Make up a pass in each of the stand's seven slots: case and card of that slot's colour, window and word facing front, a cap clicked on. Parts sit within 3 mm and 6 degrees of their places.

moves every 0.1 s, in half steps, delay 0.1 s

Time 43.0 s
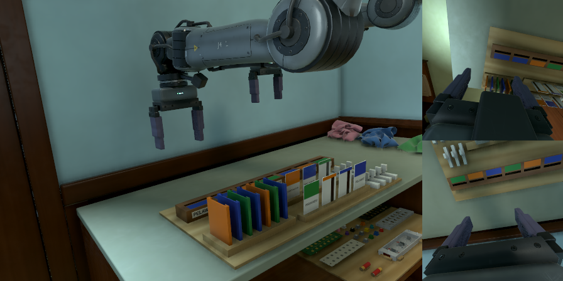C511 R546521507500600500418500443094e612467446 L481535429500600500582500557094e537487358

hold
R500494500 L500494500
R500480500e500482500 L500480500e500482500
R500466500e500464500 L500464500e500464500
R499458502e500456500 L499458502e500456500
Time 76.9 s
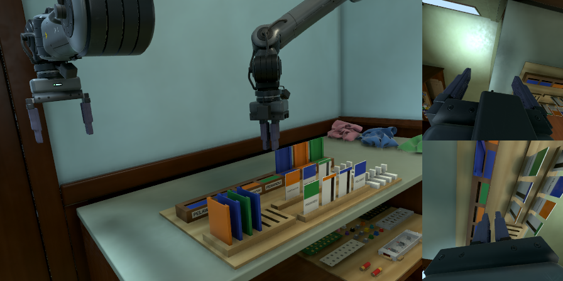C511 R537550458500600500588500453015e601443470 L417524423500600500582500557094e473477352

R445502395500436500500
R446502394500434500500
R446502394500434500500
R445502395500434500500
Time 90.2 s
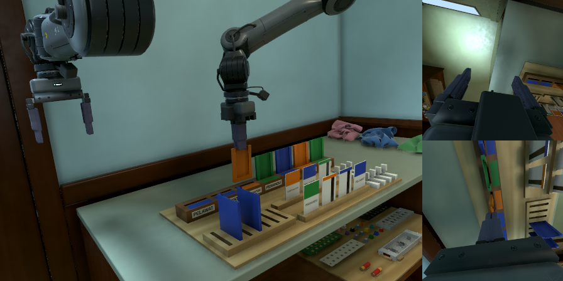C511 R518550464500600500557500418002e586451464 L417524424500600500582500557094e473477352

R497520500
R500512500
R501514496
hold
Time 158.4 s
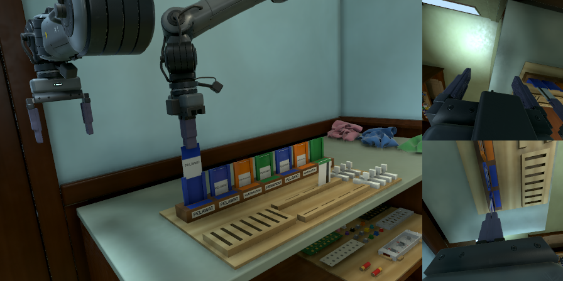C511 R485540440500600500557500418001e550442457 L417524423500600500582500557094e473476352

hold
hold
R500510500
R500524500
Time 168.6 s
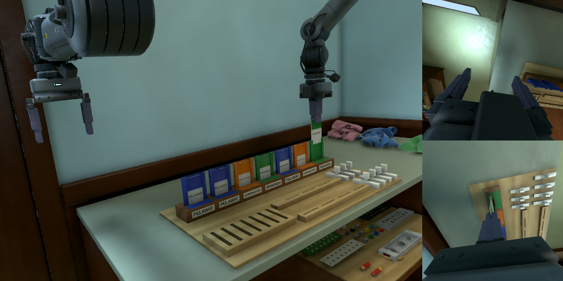C511 R587544511500600500557500418001e627425471 L417524423500600500582500557094e473477352

R500552500
R500548500
R500536500
R500522500
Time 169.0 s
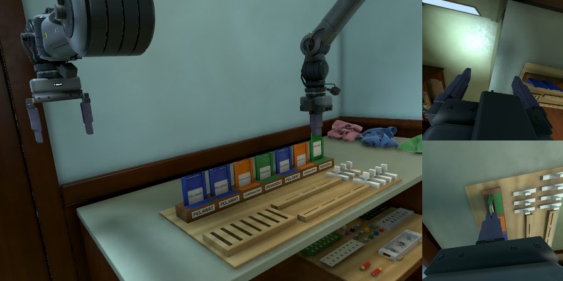C511 R587556511500600500557500418001e621432471 L417524423500600500582500557094e473477352

hold
R502502501
hold
hold
R500500500500500500514
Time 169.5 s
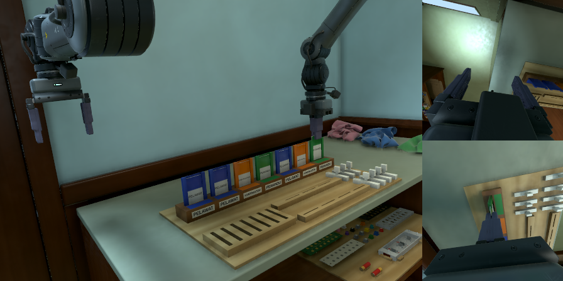C511 R587557511500600500557500418001e620434471 L417524423500600500582500557094e473477352

R500500500500500500508
hold
hold
hold
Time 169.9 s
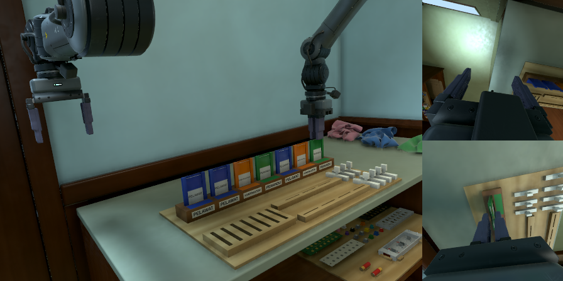C511 R587557511500600500557500418008e620434471 L417524423500600500582500557094e473477352

hold
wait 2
R500486497500500500520
R502472488
R510478461
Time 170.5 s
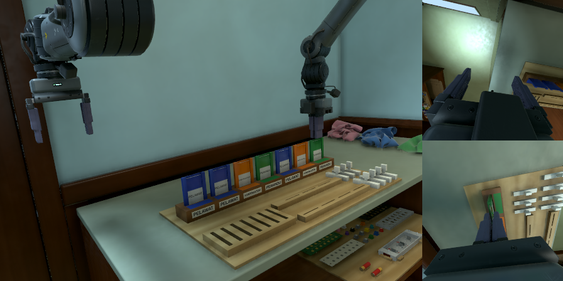C511 R587555510500600500557500418008e621433471 L417524423500600500582500557094e473477352

R514494428
R519518403500500500504
R519536398500500500510e535500480
R517552409
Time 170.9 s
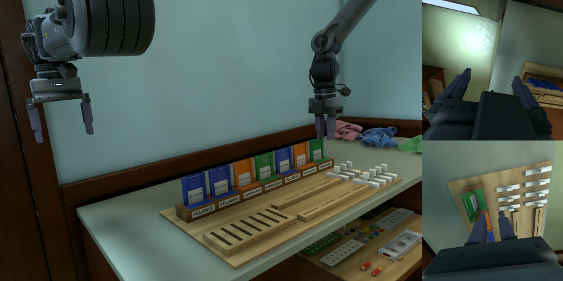C511 R591556494500600501557500418028e631430467 L417524423500600500582500557094e473477352

R510560432
R507554461
R503542487
R502528501
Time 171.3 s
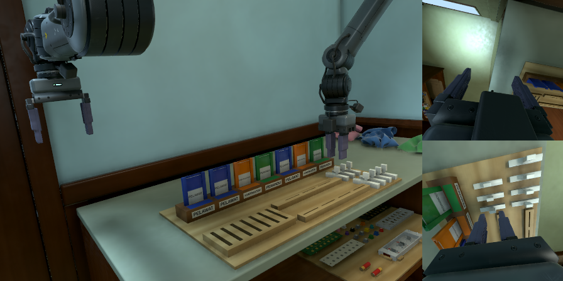C511 R593568481500600500557500418028e632435464 L417524423500600500582500557094e473477352

R499518502
R500512500
R500508500
hold
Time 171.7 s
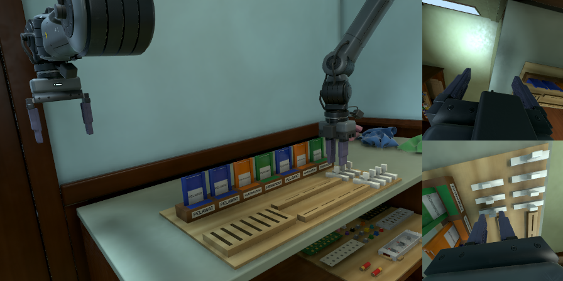C511 R593572481500600500557500418028e629438464 L417524423500600500582500557094e473477352

hold
hold
R500508500
R500520500
R500528500
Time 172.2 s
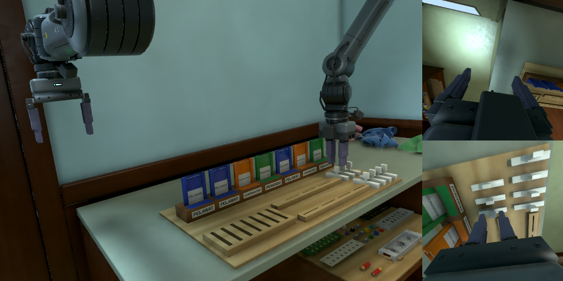C511 R593573481500600500557500418028e629439464 L417524423500600500582500557094e473477352

R500530500
R500524500
R498514499500500500472
R500506500
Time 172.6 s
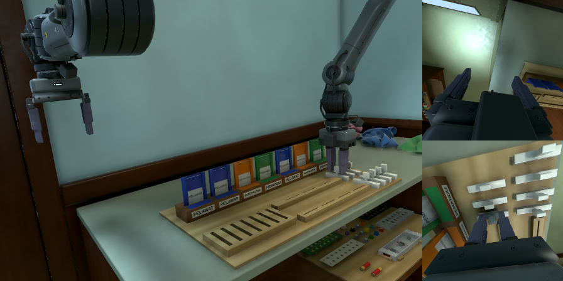C511 R593579481500600500557500418028e625444462 L417524423500600500582500557094e473477352

R500502500
hold
hold
hold
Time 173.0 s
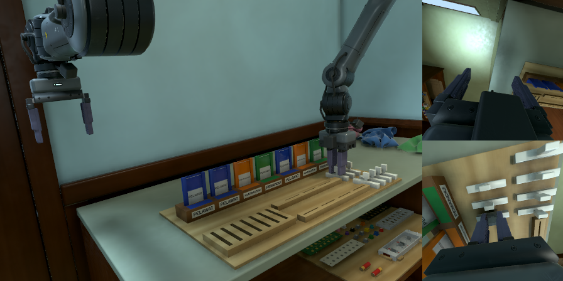C511 R593580481500600500557500418017e624444462 L417524423500600500582500557094e473477352

R500498500
R500484500
R497464500500502500500
R481438494500512500500
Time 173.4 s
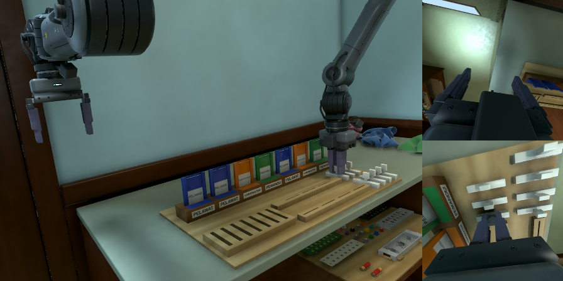C511 R592578481500600500557500418016e625443463 L417524423500600500582500557094e473477352

R458422485500524500500
R427432472500536500500e502476513
R402450461500544500500
R387466457498548499500
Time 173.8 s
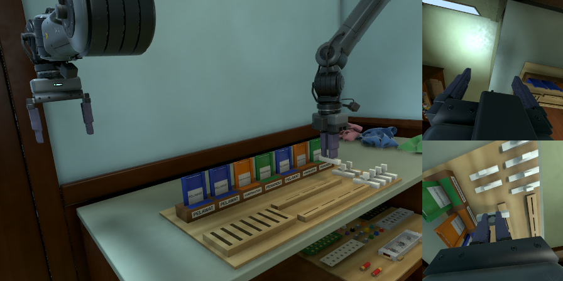C511 R584564478500600501542501409016e630436465 L417524424500600500582500557094e473477352

R386478455497548500500
R386482455499548502500
R386482455500548500500e426538503
R384482457500548500500e416538500
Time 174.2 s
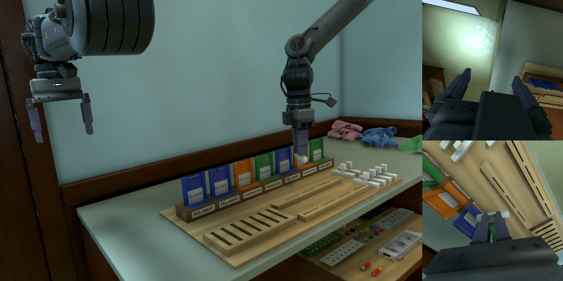C511 R558557468500600500507500400016e619443466 L417524423500600500582500557094e473476352

R384482457500548500500e413538492
R386484455500548500500e408538485
R386484455500548500500e405536479
R386482455500548500500e401530474
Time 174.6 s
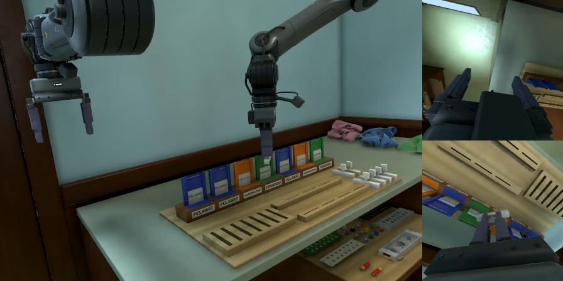C511 R533554458500600500470500405016e600451464 L417524423500600500582500557094e473477352

R386482455500548500500e398524469
R384482457500548500500e395520463
R387484457500548500500e394512458
R394488458500544500500
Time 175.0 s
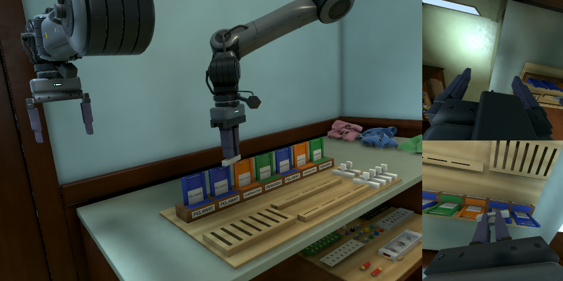C511 R507550448500600500437500422016e577457457 L417524423500600500582500557094e473477352

R408494464500536500500
R433504474502522501500
R459512486502510501500
R484516494
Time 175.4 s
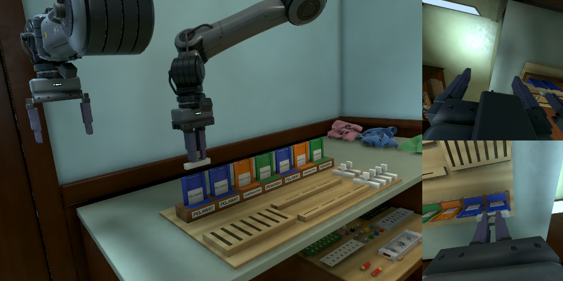C511 R487548440500600500419500442016e558457447 L417524423500600500582500557094e473476352

R496514499
R500512500
R500508500
hold
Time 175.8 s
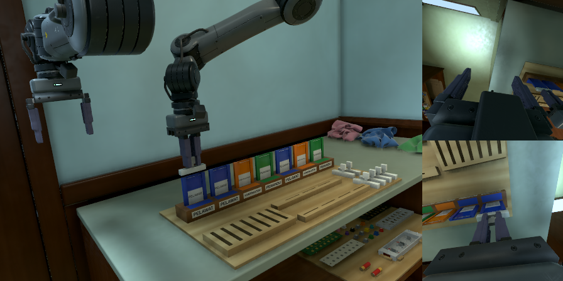C511 R485552440500600500418500443016e555457445 L417524423500600500582500557094e473476352

hold
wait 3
R501502498
R501504498
R501510498
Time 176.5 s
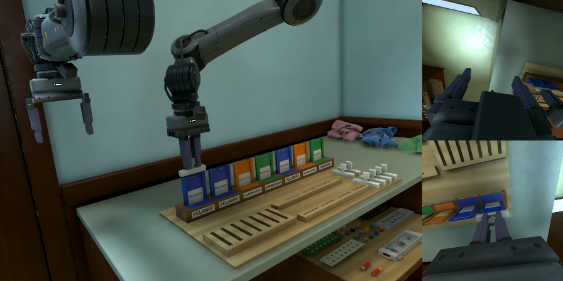C511 R485552439500600500418500443016e555457445 L417524423500600500582500557094e473476352

R500514500
R498516499
R500516500
hold
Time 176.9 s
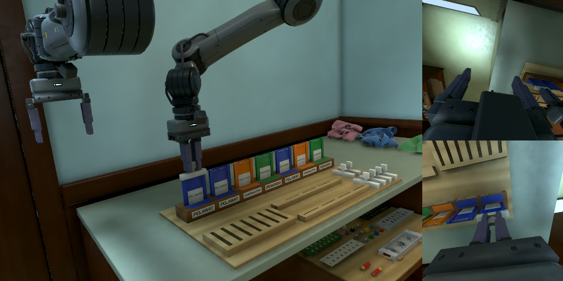C511 R485555439500600500418500443016e555458444 L417524423500600500582500557094e473476352

R501506498
R501496498
R503486500
R502486501
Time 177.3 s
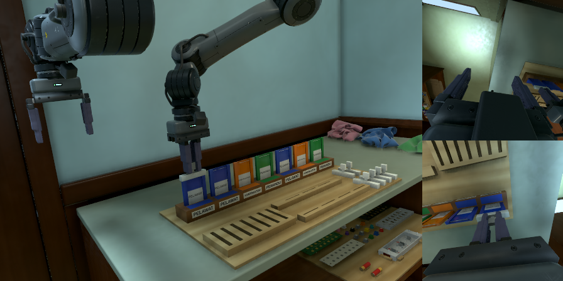C511 R485555439500600500418500443016e555458444 L417524423500600500582500557094e473476352

R500492500
hold
hold
hold
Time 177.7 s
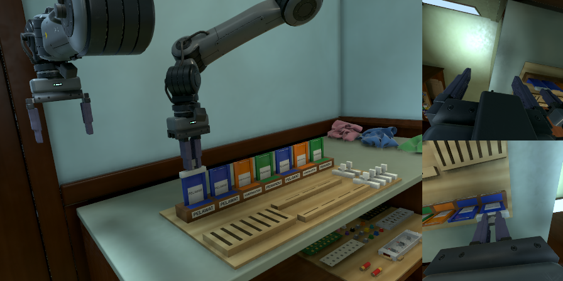C511 R485553439500600500418500443016e555458445 L417524423500600500582500557094e473476352

R500504500
R500510500
R501510498
R498506499500500500514
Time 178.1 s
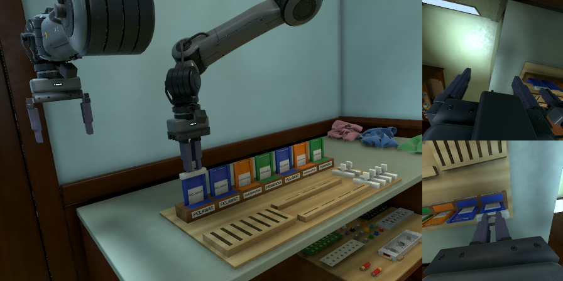C511 R485554439500600500418500443016e555458444 L417524423500600500582500557094e473476352

R500504500500500500512
hold
hold
hold
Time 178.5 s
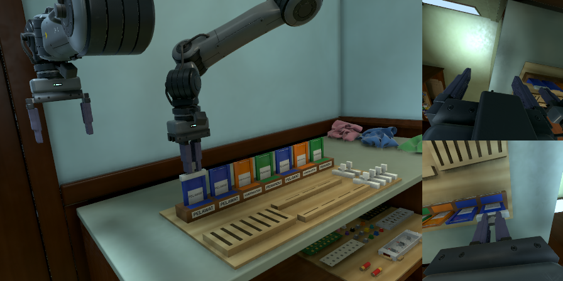C511 R485555439499600500418500443019e555458444 L417524423500600500582500557094e473476352

hold
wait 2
R500482500
R500464500
R505448504
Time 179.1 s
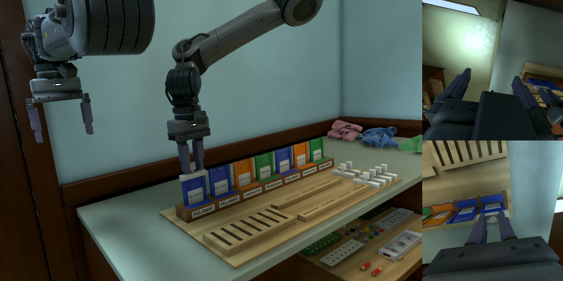C511 R485553439500600500418500443028e555458444 L417524423500600500582500557094e473476352

R516442506498496499500e516488527
R547458519498484499500e543492539
R581484535501472498500e576500546
R606506542501462498500e597500546
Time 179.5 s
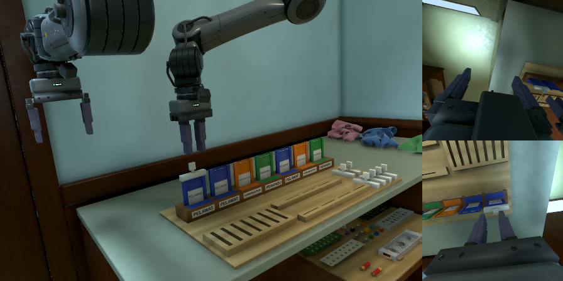C511 R489542441499600500421499438028e561456451 L416524423500600500582500557094e473476352

R613518543498456499500
R614526545498452499500
R614530545500452500500
R613528546500454500500
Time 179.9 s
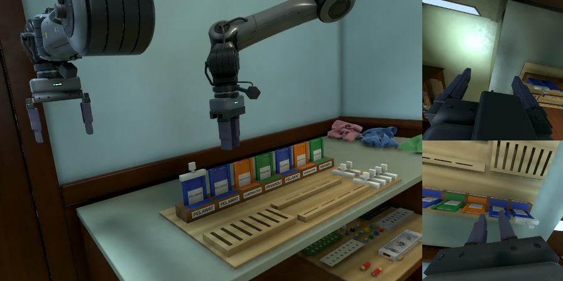C511 R514545451500600500445500416028e584455460 L417524423500600500582500557094e473477352

R613528546498454499500
R613528546500454500500e592464518
R613528546500454500500
R613526546500454500500
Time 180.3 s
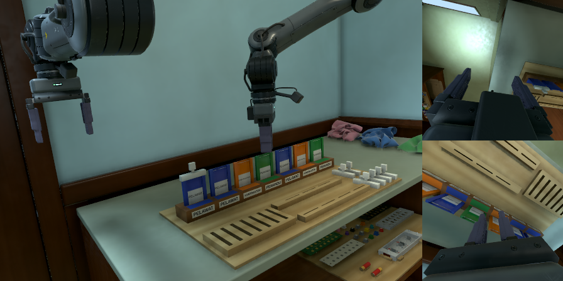C511 R539552461500600500478500402028e606449464 L417524423500600500582500557094e473477352

R613526546500454500500
R613526546500452500500
R613528546500452500500
R613528546500454500500
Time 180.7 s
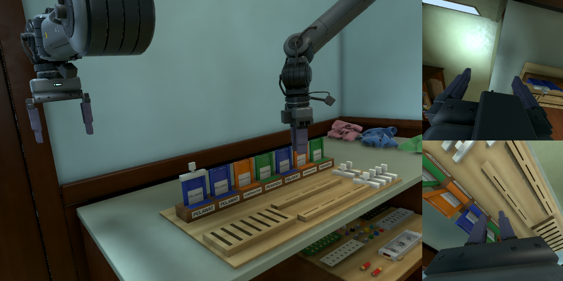C511 R564558472500600500514500401028e623442465 L417524423500600500582500557094e473477352

R612528545500454500500
R604530541500456500500e529478496
R591530538500462500500e518486497
R566526530502476501500e508498496
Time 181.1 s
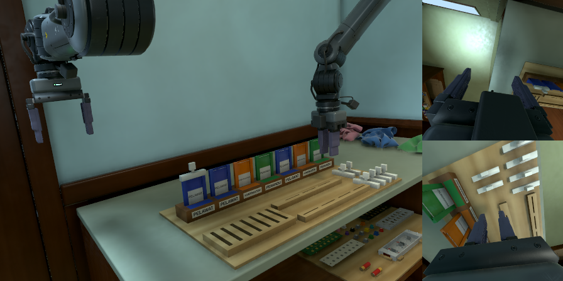C511 R589564481500600500547500412028e632436463 L417524423500600500582500557094e473477352

R542526515500490500500
R519522506500496500500
R504518501
R500512500
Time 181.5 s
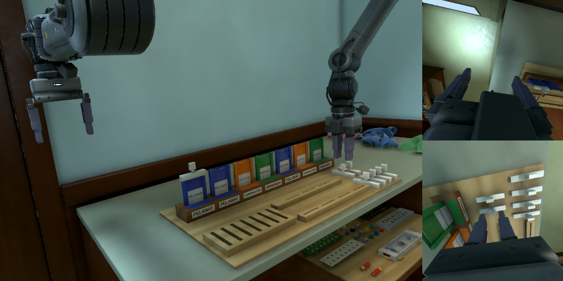C511 R599570486500600500557500418028e632437463 L417524423500600500582500557094e473476352

R500508500
hold
hold
hold
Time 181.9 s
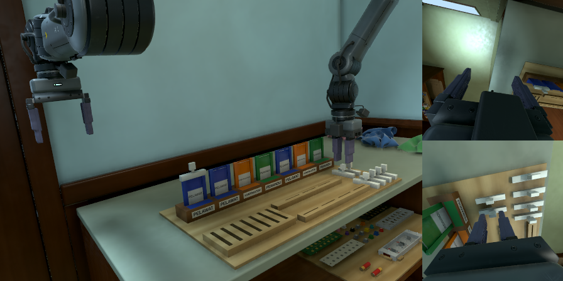C511 R599572486500600500558500418028e631438462 L417524423500600500582500557094e473476352

R500510500
R500520500
R498528499500502500500
R499528502
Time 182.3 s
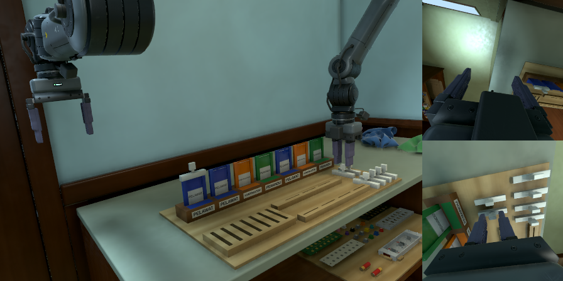C511 R599575486500600500557500418028e630440462 L417524423500600500582500557094e473476352

R499524502
R500516500500500500472
R501508498
hold
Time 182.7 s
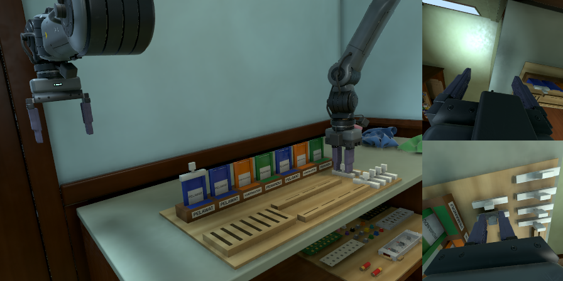C511 R599580486500600500557500418028e627444461 L417524423500600500582500557094e473476352

hold
hold
hold
R499498502
R497486500
